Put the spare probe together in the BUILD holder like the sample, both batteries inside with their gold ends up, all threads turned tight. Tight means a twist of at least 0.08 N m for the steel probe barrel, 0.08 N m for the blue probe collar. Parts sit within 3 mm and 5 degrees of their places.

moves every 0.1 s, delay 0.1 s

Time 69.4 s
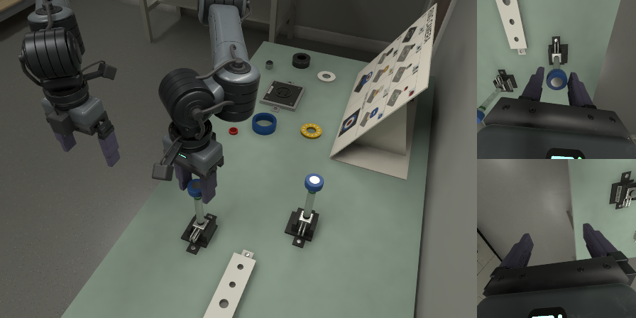C547 R429635380500600500592500462094e398583465 L482644364500600500409500540046e494587444

L500500500500446500500
L500500500500446500500
L500500500500446500500
L500500500500446500500
L500500500500445499500
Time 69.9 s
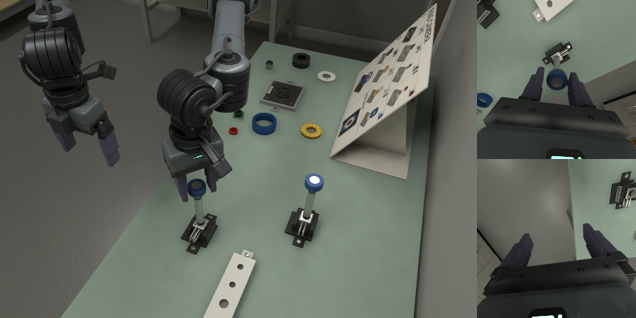C547 R429635381500600500592500462094e398583465 L481644364499600500420500441046e498587449

L500500500500445499500
L500500500500446500500
L500500500500446500500
L500500500500446500500
L500500500500445500500
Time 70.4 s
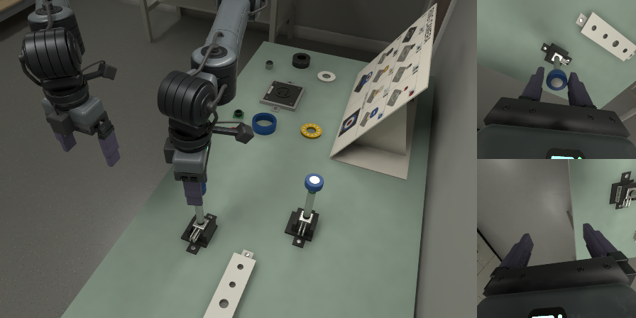C547 R429635381500600500592500462094e398583465 L482644364500600500513500401046e503587451

L500500500500446499500
L500500500500446499500
L500500500500446500500
L500500500500446500500
L500500500500445500500
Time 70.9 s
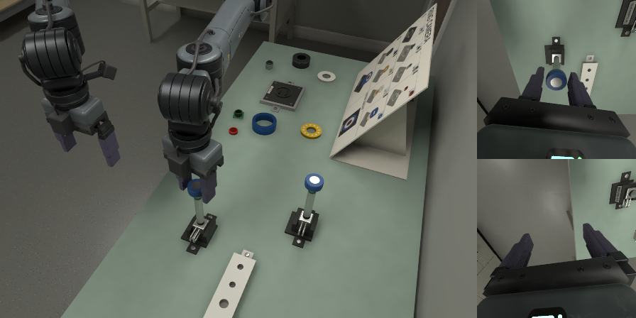C547 R429635381500600500592500462094e398583465 L481644364500600500592500462046e507587450

L500500500500445500500
L500500500500446500500
L500500500500446500500
L500500500500446500500
L500499500500446500500
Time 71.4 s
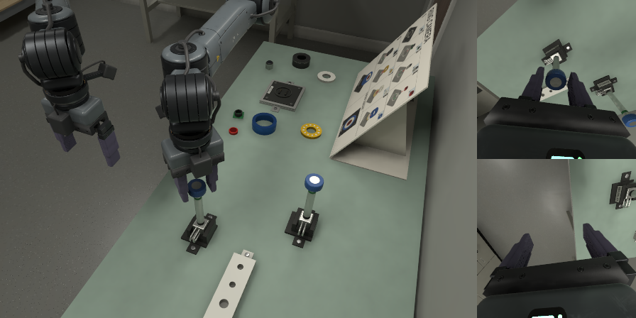C547 R429635380500600500592500462094e398583465 L482644364500600500578500562046e509587447

L500499499500446500500
L500500500501446500500
L500500500501446500500
L500500500500446499500
L500501500500445499500e504499489
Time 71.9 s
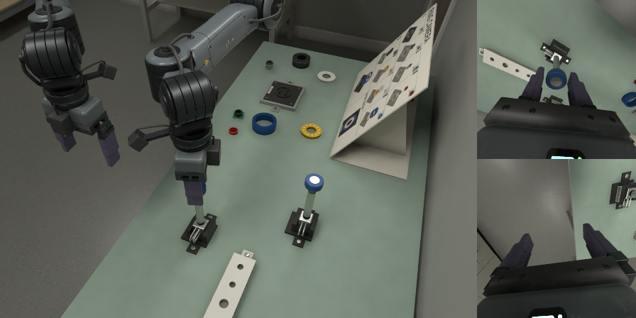C547 R429635380500600500592500462094e398583465 L482643364500600500485500599046e511587439

L500500500500446500500e501500496
L500500500500447500478e500500500
L500500500500454500500e500500500
L500500500500463500500
L500500500500479500500e501500498
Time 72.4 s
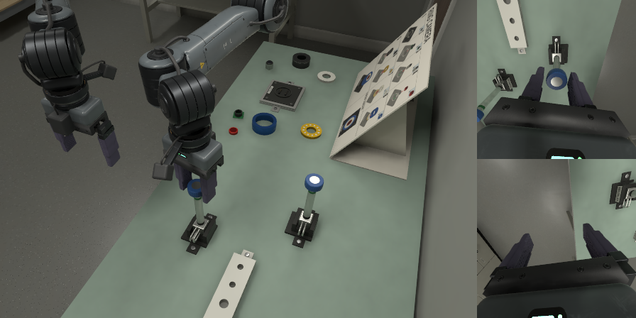C547 R429635380500600500592500462094e398583465 L482644364500600500414500550044e512587439

L500500499500493500500
hold
hold
hold
hold
L500500500500524500500
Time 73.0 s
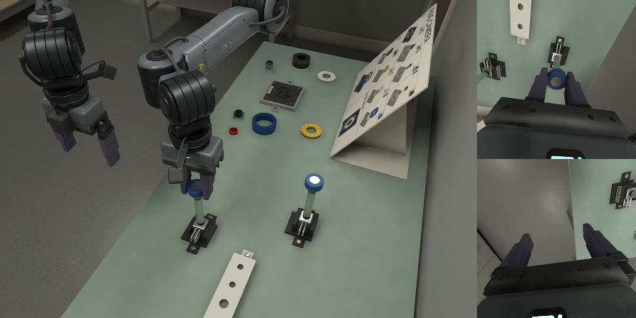C547 R429635380500600500592500462094e398583465 L481644364500600500405500532034e512587438

L500500500500547500500
L500500500500554500500
L500500500500555500500
L500500500500555501500
L500500501500554501500
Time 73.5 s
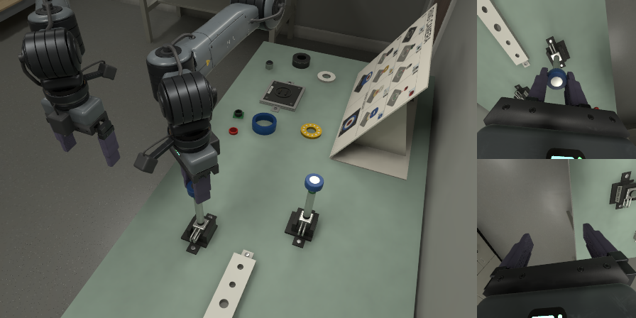C547 R429635380500600500592500462094e398583465 L482644364500600500466500594034e510587444

L500500501500554500500
L500500500500554500500
L500500500500554500500
L500500500500555500500
L500500500500554501500
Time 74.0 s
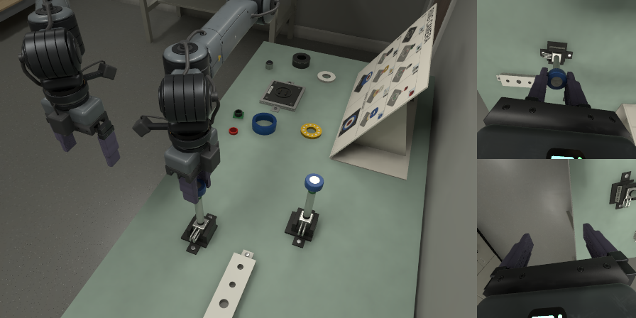C547 R429635380500600500592500462094e398583465 L482644364500600500556500583034e509587449

L500500501501554500500
L500500501500555500500
L500500501500554500500
L500500500501554500500
L500500500501554500500
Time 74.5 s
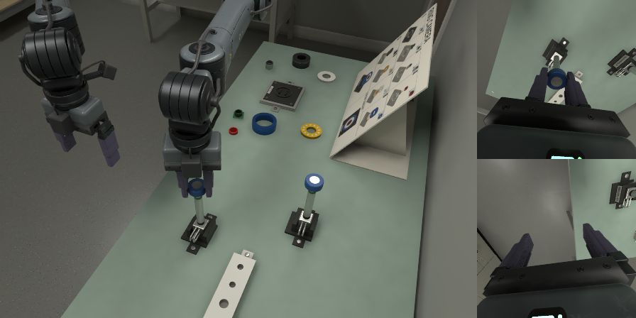C547 R429635380500600500592500462094e398583465 L481644364500600499600500492034e505587452

L500500501501554500500
L501500501500554500500
L501500501500554500500
L500500500501555499500
L500500500501555499500
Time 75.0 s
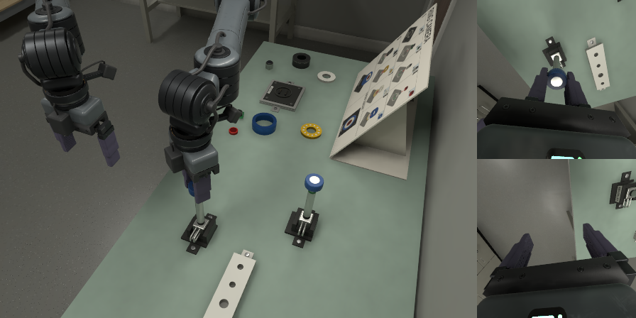C547 R429635380500600500592500462094e398583465 L481644364499600499532500405034e500587450

L501500500500554499500
L501500500500554500500
L501500500500555500500
L500500500500554499500
L500500500500554499500
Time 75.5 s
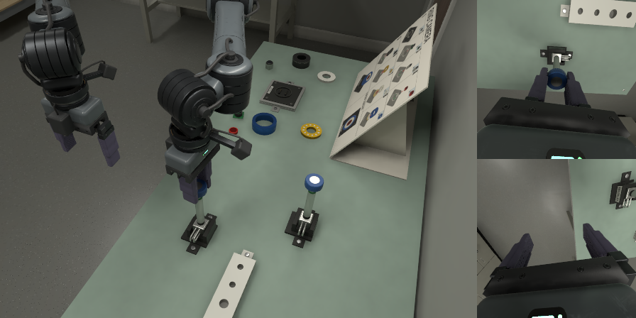C547 R429635380500600500592500462094e398583465 L481644364499600500441499419034e496587447

L501500500500554500500
L501500500500554500500e495499495
L500500500500555499500e501500500
L500500500500554499512e502500500
L500500500500547500500e500500499
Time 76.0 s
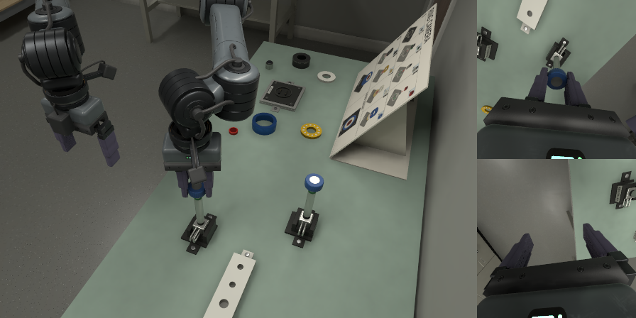C547 R429635380500600500592500462094e398583465 L481644364500600500402500521034e493587443

L500500500500537500500
L500500500500521500500
hold
hold
hold
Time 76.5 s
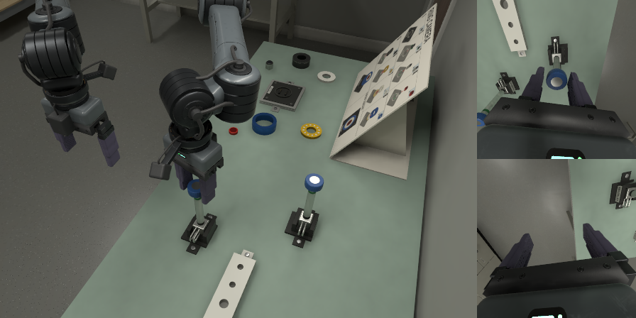C547 R429635380500600500592500462094e398583465 L482644364500600500421500562046e492586442

hold
hold
L500500500500477500500
L500500500500453500500
L501500500500446500500
L500500500500446500500
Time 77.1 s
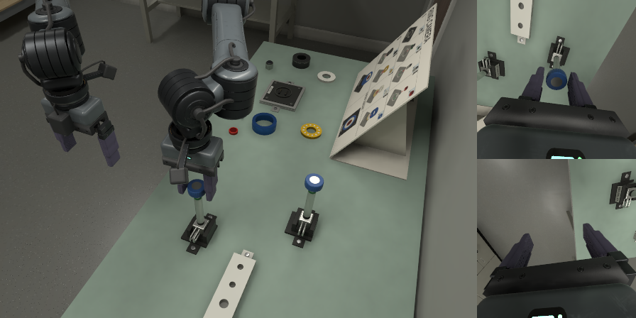C547 R429635381500600500592500462094e398583465 L482644364500600500400500510046e495587445

L500500500500446500500
L500500500500446500500
L500500500500445500500
L500500500500446499500
L500500500500446499500
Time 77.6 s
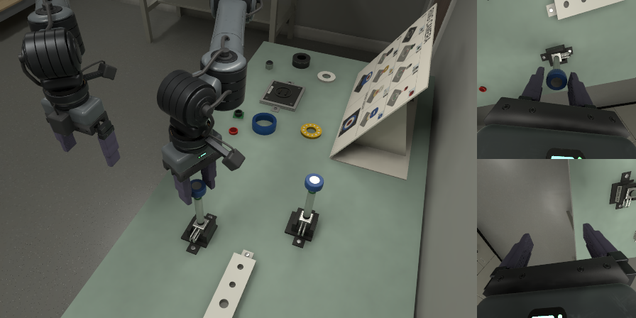C547 R429635380500600500592500462094e398583465 L481644364500600500434500425046e499587449

L500500500500445500500
L500500500500446500500
L500500500500446500500
L500500500499446500500
L500500500500446500500
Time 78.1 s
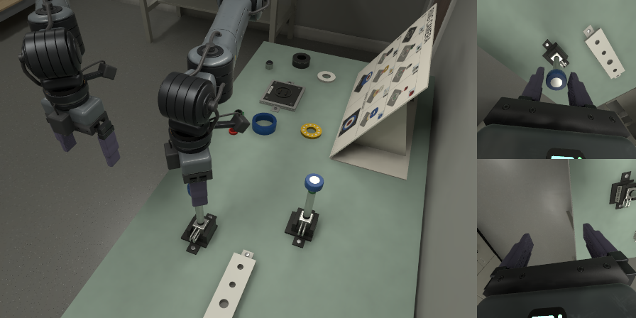C547 R429635380500600500592500462094e398583465 L481644364500600500533500406046e503587451

L501500500500446500500
L500500500500446500500
L500500500500446500500
L500500500500445500500
L500500500500445500500
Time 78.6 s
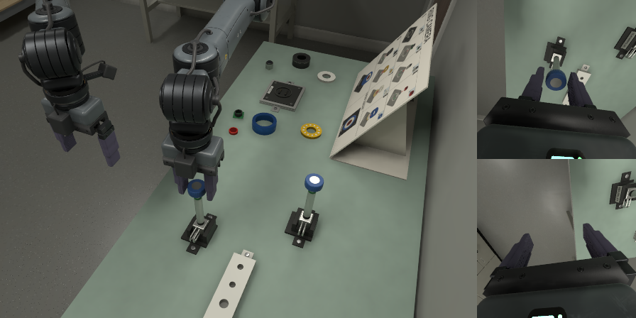C547 R429635380500600500592500462094e398583465 L482644364500600500600500493046e507587450

L500500500501446500500e508500488
L500500500501446500500
L500500499500446500500
L500500500500446499500
L500500500500446500500
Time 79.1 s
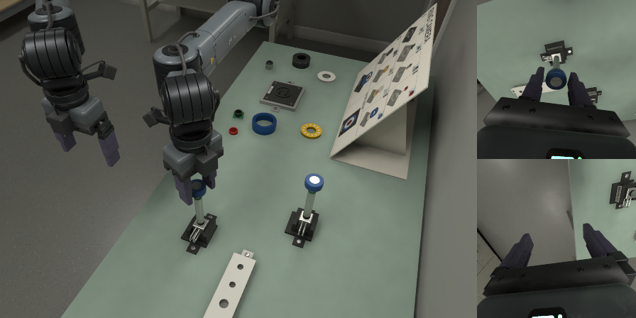C547 R429635381500600500592500462094e398583465 L482644364500600500555500583046e510587444

L500499499500446500500
L499500501501446500500
L500500500500446500500e503499490
L500500500500446500500e501500497
L500501500500445500500e500500500
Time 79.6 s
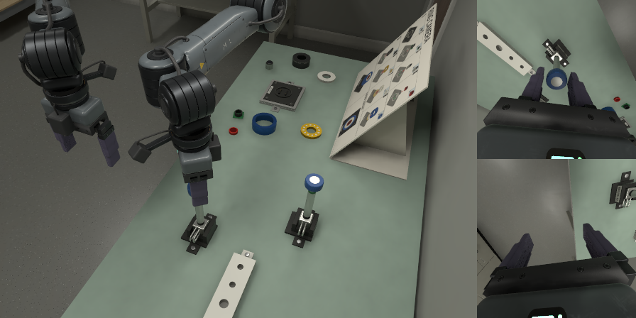C547 R429635380500600500592500462094e398583465 L481644364500600500465500594046e511587439

L501500500500447500479e501500500
L500500500500454500500e501499499
L500500500500463500500e500500500
L500500500500479500500
L500500500500493500500
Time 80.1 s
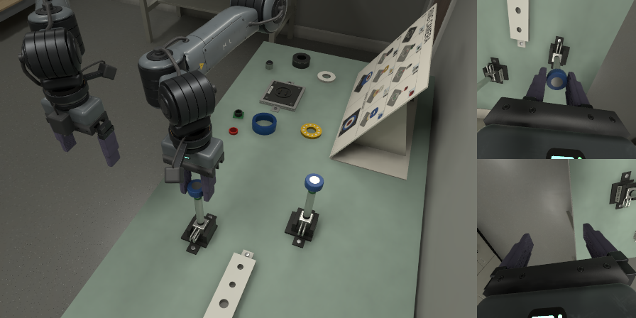C547 R429635380500600500592500462094e398583465 L482644364500600500406500534034e511587439

hold
hold
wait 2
L500500500500524500500
L500500500500547500500
L500500501500554500500
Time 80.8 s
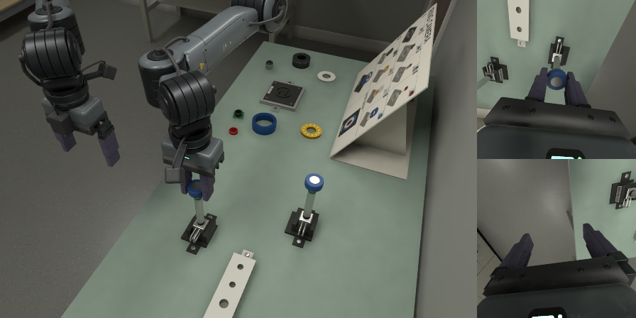C547 R429635380500600500592500462094e398583465 L482644364500600500417500556034e511587441

L500500500500555500500
L500500500500555500500
L500500500500555500500
L500500501500554500500
L500500501500554500500
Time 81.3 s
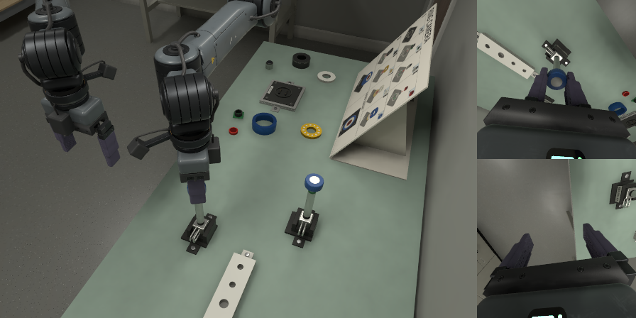C547 R429635380500600500592500462094e398583465 L481644364500600500508500600034e509587448

L500500500501555500500
L500500500501555500500
L501500501500555500500
L501500501500554500500
L500500500500554499500
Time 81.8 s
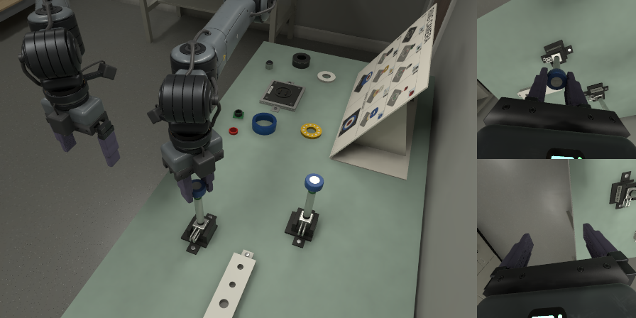C547 R429635380500600500592500462094e398583465 L481644364499600499591501542034e506587451

L500500500501555499500
L501500500501555500500
L501500500500555500500
L500500500500555500500
L500500500500554499500
